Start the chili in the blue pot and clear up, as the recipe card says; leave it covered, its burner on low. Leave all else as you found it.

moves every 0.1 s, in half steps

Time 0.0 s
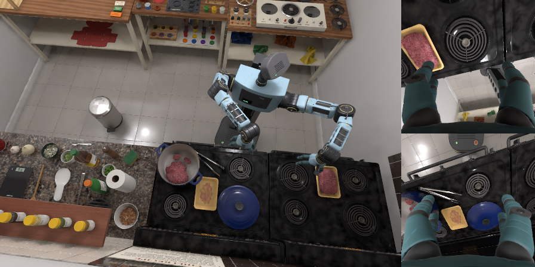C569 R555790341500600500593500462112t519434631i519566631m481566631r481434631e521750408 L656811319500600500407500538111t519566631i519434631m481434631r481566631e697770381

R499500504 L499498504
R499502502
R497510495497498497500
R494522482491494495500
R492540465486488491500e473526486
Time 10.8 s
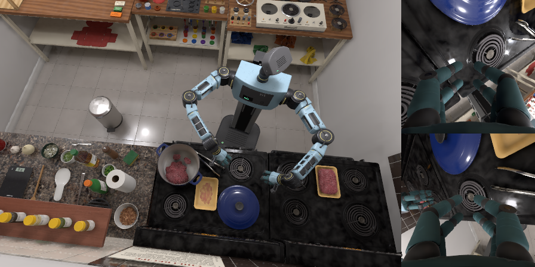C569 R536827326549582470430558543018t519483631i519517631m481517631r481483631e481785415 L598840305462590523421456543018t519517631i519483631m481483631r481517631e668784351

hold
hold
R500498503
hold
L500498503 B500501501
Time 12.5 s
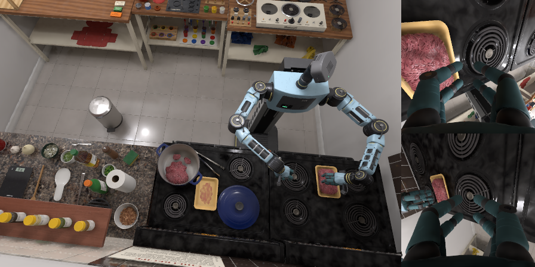C569 R632827304556582486421558520018t519483631i519517631m481517631r481483631e548784374 L697840302457590510412456518018t519517631i519483631m481483631r481517631e746784365

B494559545
B495554541
B495547536
B496539531
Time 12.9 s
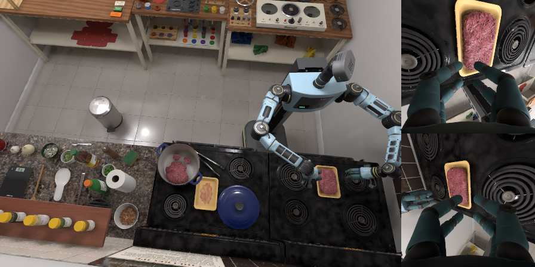C569 R670827304557582492419557511018t519483631i519517631m481517631r481483631e580785364 L735840309456590505411456508018t519517631i519483631m481483631r481517631e778784378

B497531524
B499522516
B500511508
hold
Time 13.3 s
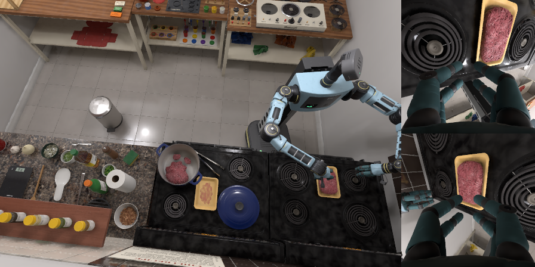C569 R683827305557582494418557508018t519483631i519517631m481517631r481483631e593785360 L748840313456590504411456504018t519517631i519483631m481483631r481517631e790784385

hold
hold
hold
hold
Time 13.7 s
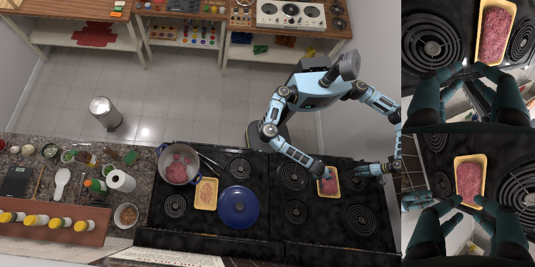C569 R682827305558582494419558508018t519483631i519517631m481517631r481483631e593785360 L746840312456590504410456504018t519517631i519483631m481483631r481517631e790784385

hold
hold
hold
hold
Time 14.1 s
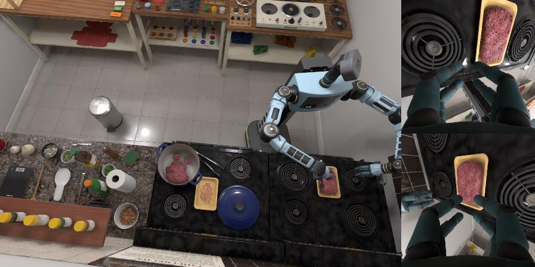C569 R682827305557582494419558508018t519483631i519517631m481517631r481483631e594785360 L747840312456590504410456504018t519517631i519483631m481483631r481517631e790784385

hold
hold
R500502503 L497500500
R500524503 L486510491499500504500
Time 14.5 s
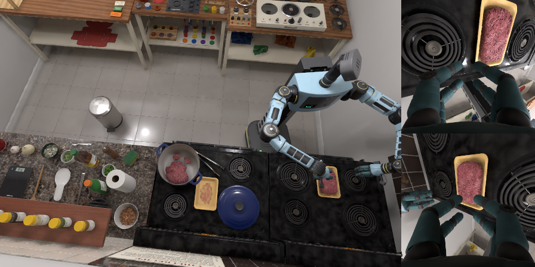C569 R682827305557582494419558508018t519483631i519517631m481517631r481483631e594785360 L747840312456590504410456504018t519517631i519483631m481483631r481517631e790784385

R500552503 L469524477500502510500
R502592501 L447546457500504516500
R503620500 L432560441499506520500
R503618500 L433560443499506520500
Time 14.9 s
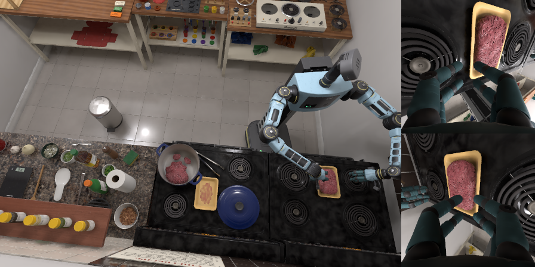C569 R683843305557582495419558508018t519483631i519517631m481517631r481483631e594790360 L738848305448585505415448507018t519517631i519483631m481483631r481517631e783789378

R502596501 L446548456499504517500
R501554506 L468526476
R501524506
L496500502
